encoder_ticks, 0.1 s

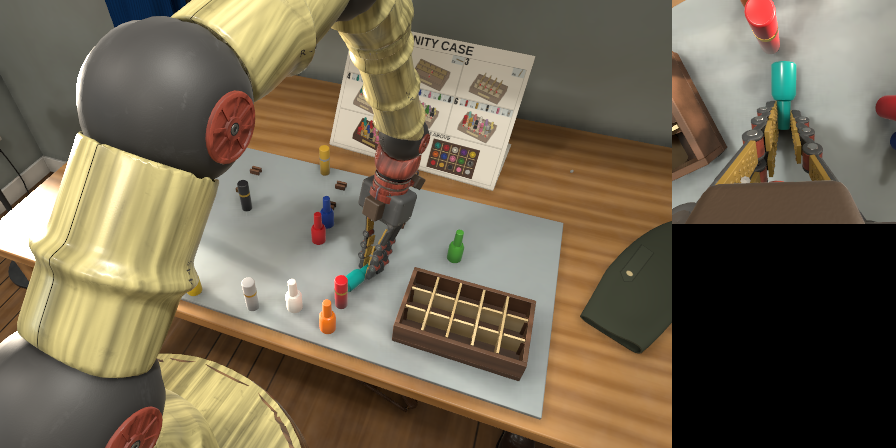R joints 2 45 27 79 5 42 -169, 585 -4 33, -24 7 -97, 30 95 -1, 15. Torso joints 314. Base. Camera -22 -247 820, 61 32 -72, 45 -89 -1
2073,2563,2358,2950,2108,2528,122,15,314,0,0,2048

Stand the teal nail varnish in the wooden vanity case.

2073,2560,2358,2952,2107,2530,123,0,314,0,0,2048
